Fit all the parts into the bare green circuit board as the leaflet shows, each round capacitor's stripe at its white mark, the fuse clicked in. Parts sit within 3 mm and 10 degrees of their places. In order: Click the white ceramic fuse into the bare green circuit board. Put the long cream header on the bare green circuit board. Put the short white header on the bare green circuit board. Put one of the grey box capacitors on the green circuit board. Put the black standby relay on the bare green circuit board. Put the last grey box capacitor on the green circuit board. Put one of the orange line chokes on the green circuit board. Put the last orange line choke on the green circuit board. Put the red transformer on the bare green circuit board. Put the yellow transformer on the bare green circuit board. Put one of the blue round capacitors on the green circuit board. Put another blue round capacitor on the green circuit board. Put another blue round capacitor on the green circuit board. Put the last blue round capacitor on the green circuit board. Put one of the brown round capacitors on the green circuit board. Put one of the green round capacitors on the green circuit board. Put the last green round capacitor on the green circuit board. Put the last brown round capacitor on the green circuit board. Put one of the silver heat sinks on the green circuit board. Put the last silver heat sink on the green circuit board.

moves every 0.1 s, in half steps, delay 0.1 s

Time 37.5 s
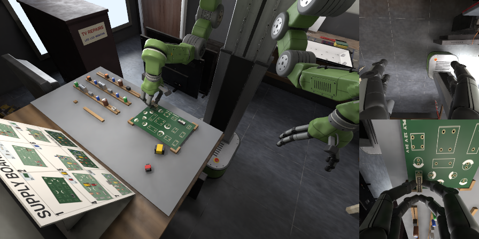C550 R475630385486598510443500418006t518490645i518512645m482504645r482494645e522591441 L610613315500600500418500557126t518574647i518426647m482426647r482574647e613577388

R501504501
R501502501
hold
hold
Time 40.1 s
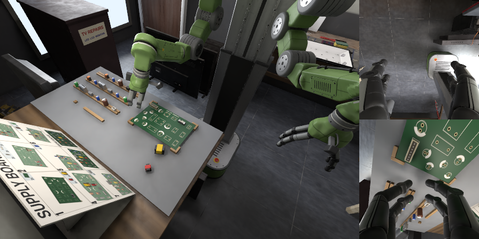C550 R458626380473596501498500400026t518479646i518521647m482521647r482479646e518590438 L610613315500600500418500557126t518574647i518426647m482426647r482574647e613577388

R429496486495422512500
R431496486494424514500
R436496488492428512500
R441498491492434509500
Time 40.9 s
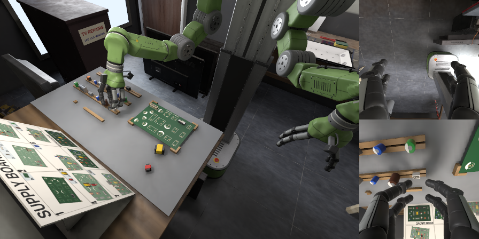C550 R433625373475591467579500439026t518479646i518521647m482521647r482479646e508591438 L610613315500600500418500557126t518574647i518426647m482426647r482574647e613577388

R496506501499492501500
R500506503
R501506501
hold
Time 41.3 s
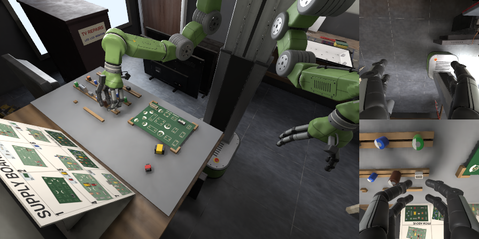C550 R432627373476591466583500443026t518479646i518521647m482521647r482479646e507591438 L610613315500600500418500557126t518574647i518426647m482426647r482574647e613577388

R501500501
hold
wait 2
R501508501
R501516501
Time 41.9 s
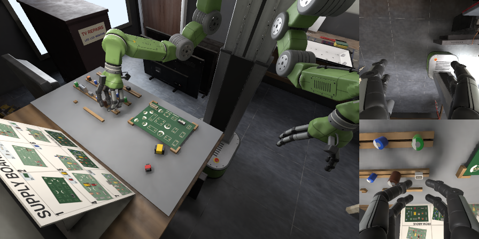C550 R432627373476591465582500443026t518479646i518521647m482521647r482479646e507591439 L610613315500600500418500557126t518574647i518426647m482426647r482574647e613577388

R501520501
R501518501t500502500i500497500m500497500r500503500
R501512501t500508500i500491500m500492500r500508500
R503508503t500505500i500495500m500495500r500505500
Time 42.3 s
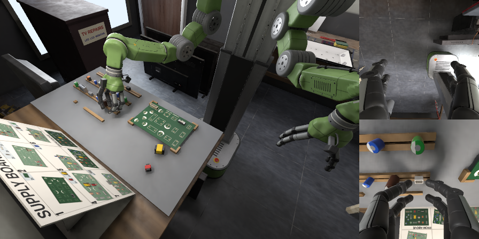C550 R432631373476591466582500443025t518479646i518521647m482521647r482479646e507592439 L610613315500600500418500557126t518574647i518426647m482426647r482574647e613577388

Rt500505500i500495500m500495500r500505500
Rt500499500i500499500m500495500r500505500
Rm500495500
Rm500495500r500505500
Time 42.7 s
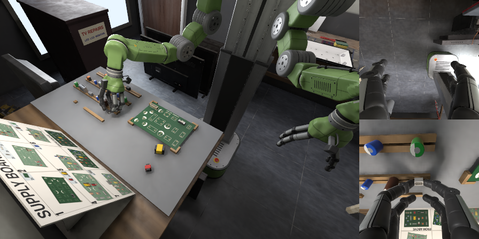C550 R432632373476591465582500443016t518484647i518516647m482514647r482486647e508592439 L610613315500600500418500557126t518574647i518426647m482426647r482574647e613577388

Rt500501500m500495500r500505500
Rt500501500m500495500r500505500
Rm500494500r500505500
Rt500505498i500493497m500494497r500506497
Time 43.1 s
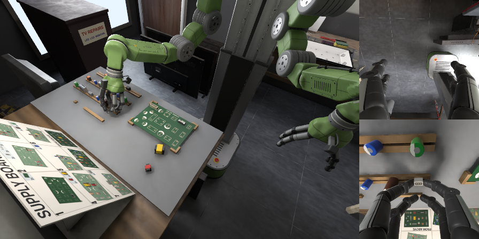C550 R432632373476591465582500443017t518483647i518516647m482508647r482492647e508592439 L610613315500600500418500557126t518574647i518426647m482426647r482574647e613577388

Rt500513495i500481492m500483491r500517491
Rt500521490i500470485m500474483r500527483
Rt500522489i500468483m500472481r500528481
Rm500472482r500528482
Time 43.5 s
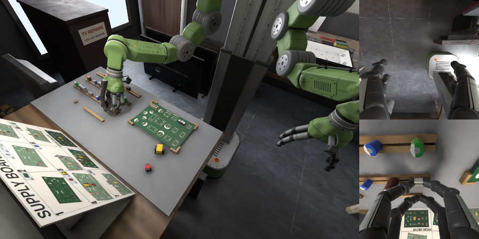C550 R432632373476591466582500443012t518485646i518514646m482505646r482495645e508592439 L610613315500600500418500557126t518574647i518426647m482426647r482574647e613577388

R501492501
R501482501
R509470498500504500500e503486497 Le500502500
R519464494500510500500
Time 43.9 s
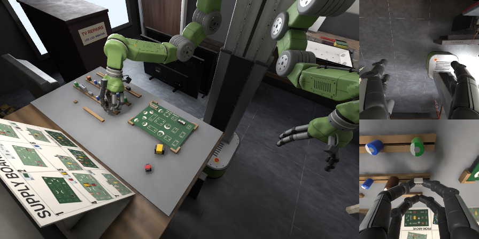C550 R432630373476591466582500443012t518486646i518513646m482505645r482495645e508592439 L610613315500600500418500557126t518574647i518426647m482426647r482574647e613577388

R536470489500522500500
R556484485500532500500
R579494477500544500500
R597498470500554500500
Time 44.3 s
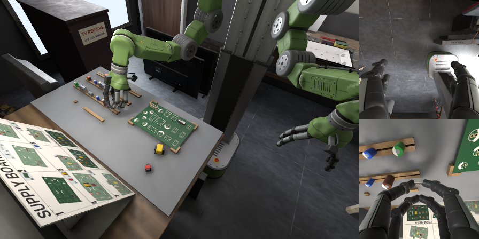C550 R439625371471591470573500432012t518486646i518513646m482505645r482495645e512591439 L610613315500600500418500557126t518574647i518426647m482426647r482574647e613577388

R612498466500562500500
R621498467500568500500
R626500470500572500500
R628500472499570499500
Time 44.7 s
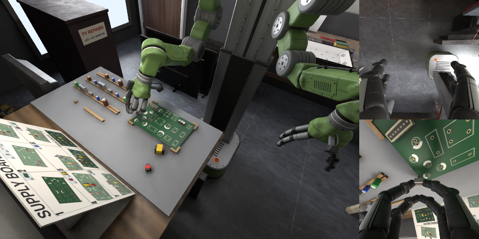C550 R462625365460590485536500407012t518486646i518513646m482505645r482495645e522593438 L610613315500600500418500557126t518574647i518426647m482426647r482574647e613577388

R632500473499570499500
R633500478500570497500
R627500480500566497500
R617500481500562497500
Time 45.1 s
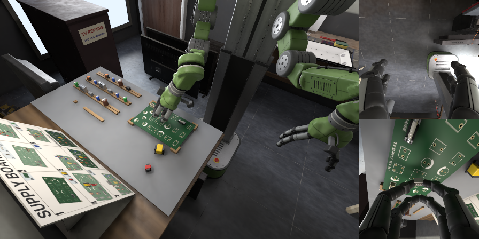C550 R489625360457590506485499401012t518486646i518513646m482505645r482495645e528590430 L610613315500600500418500557126t518574647i518426647m482426647r482574647e613577388

R597500485500550497500
R577500490500540497500
R551506497500526497500
R530512500500516497500
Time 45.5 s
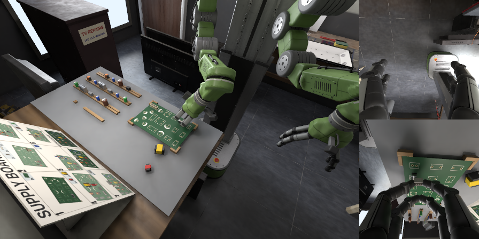C550 R511625357463590521450499414012t518486646i518513646m482505645r482495645e533582420 L610613315500600500418500557126t518574647i518426647m482426647r482574647e613577388

R513516502
R504514502
R501510501
R499504501
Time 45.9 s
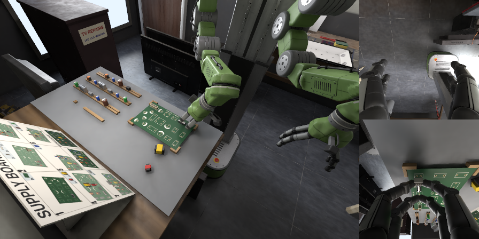C550 R515628357465591524443500418012t518486646i518513646m482505645r482495645e534582418 L610613315500600500418500557126t518574647i518426647m482426647r482574647e613577388

hold
hold
hold
R500500503
R498502504
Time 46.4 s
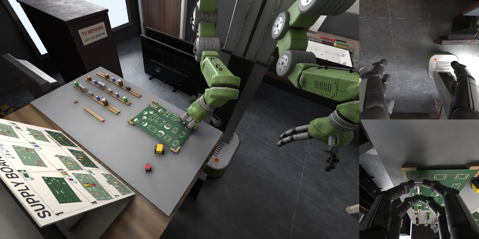C550 R515629357465591524444500417012t518486646i518513646m482505645r482495645e534582418 L610613315500600500418500557126t518574647i518426647m482426647r482574647e613577388

R498504504
R498504504e500498500
R500504503e500496500
R500504503e500496500
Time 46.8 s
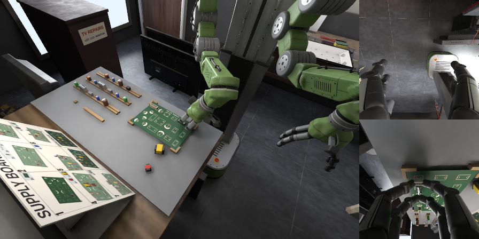C550 R515630357465591524444500417012t518486646i518513646m482505645r482495645e534583418 L610613315500600500418500557126t518574647i518426647m482426647r482574647e613577388

R500506503
hold
hold
hold
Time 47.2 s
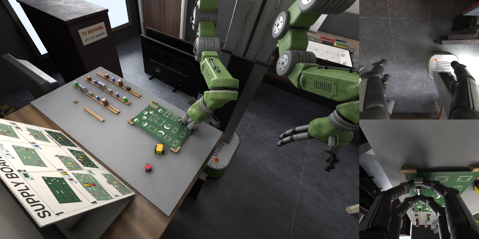C550 R515631357465591524444500417012t518486646i518513646m482505645r482495645e534582419 L610613315500600500418500557126t518574647i518426647m482426647r482574647e613576388

Rt500511495i500483493m500485492r500515492
R500498503t501500500i500499500m500499500r500501500
Rt500499500i500501500m500501500r500499500
Rt500499500i500501500m500501500r500499500
Rt500499499i500501499m500501499r500499499
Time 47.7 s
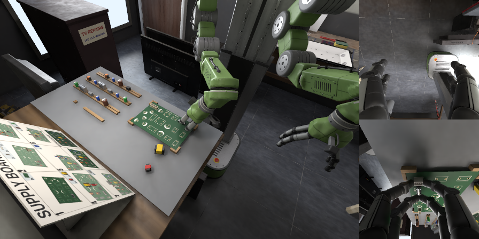C550 R515631357465591524444500417015t519484646i518515647m482507646r482493646e534582419 L610613315500600500418500557126t518574647i518426647m482426647r482574647e613576388

R500498503t500498499i500502499m500502499r500498499
R497490503t500495500i500505500m500509500r500491500
R493482504500496500500t500496501i500504501m500510501r500491501
R481468509499488499500t500499501i500501501r500492501
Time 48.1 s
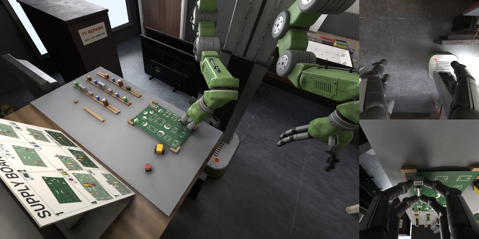C550 R515630357465591524444500417020t519481646i518517646m482509645r482490645e534582419 L610613315500600500418500557126t518574647i518426647m482426647r482574647e613576388

R469458514497478497500t500502500m500505501r500495501
R451464520499462496500
R431478525497448494500
R413490529498438491500t500501500
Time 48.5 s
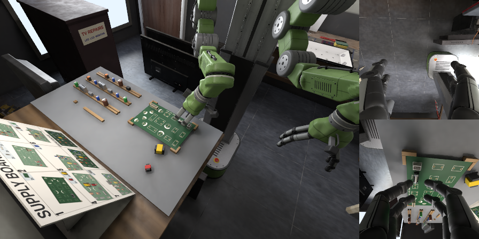C550 R508623359464592516459500409022t519481646i518519647m482518646r482482646e532581424 L610613315500600500418500557126t518574647i518426647m482426647r482574647e613576388

R402496531499428490500
R396500534500422492500
R396502534500420492500
R396500534502420490500
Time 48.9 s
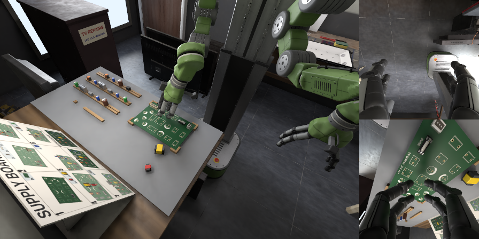C550 R488622364467595497509500400021t519482646i518518647m482518647r482482646e527586437 L610613315500600500418500557126t518574647i518426647m482426647r482574647e613576388

R398500533505420490500
R400500533506420492500
R402500534507420493500
R402500534509420495500
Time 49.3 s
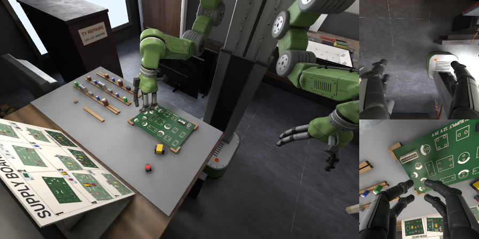C550 R467622370481597484563500422021t519482646i518518647m482518647r482482646e520586440 L610613315500600500418500557126t518574647i518426647m482426647r482574647e613576388

R403500536507420496500
R406498536509418498500
R407498537510418499500
R409498539511418501500
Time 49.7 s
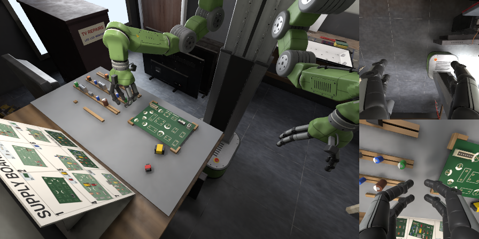C550 R446623377496598483596499471021t519482646i518518647m482518647r482482646e506579436 L610613315500600500418500557126t518574647i518426647m482426647r482574647e613576388

R409500539513420502500
R410500540512420505500
R411498542511420506500
R417498542509424508500
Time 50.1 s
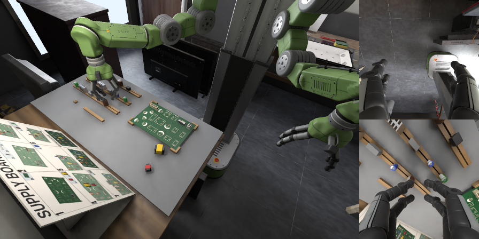C550 R426623386504600491595499530021t519482646i518518647m482518647r482482646e489568431 L610613315500600500418500557126t518574647i518426647m482426647r482574647e613576388

R423498540508430509500
R436500533507442507500
R450502526504456507500e466492498
R469506517503470506500e480508499
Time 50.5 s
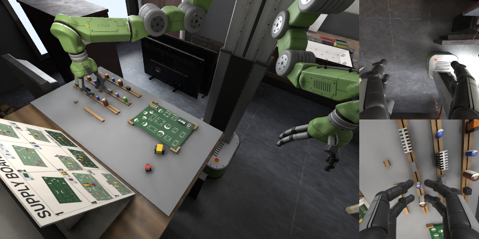C550 R409623394503600499569499573021t519482646i518518647m482518647r482482646e477560430 L609613316500600500418500557126t518574647i518426647m482426647r482574647e613576388

R484512509501482504500
R493512504501492504500
R500514503
R501510501
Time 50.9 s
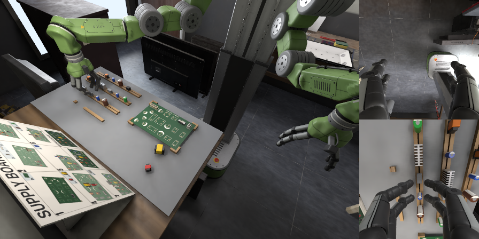C550 R404626397501600500557500582021t519482646i518518647m482518647r482482646e474561430 L609613316500600500418500557126t518574647i518426647m482426647r482574647e613577388

R503504500500500500500
hold
hold
hold
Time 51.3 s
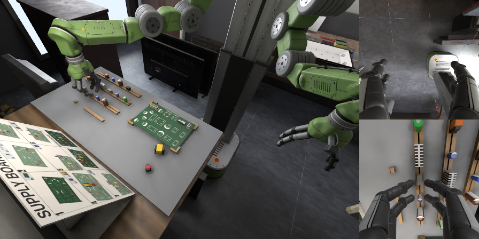C550 R404627396500600500557500582021t519482646i518518647m482518647r482482646e474561429 L609613315500600500418500557126t518574647i518426647m482426647r482574647e613577388

hold
hold
R504498502
hold
hold
R503498500
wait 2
R503506503
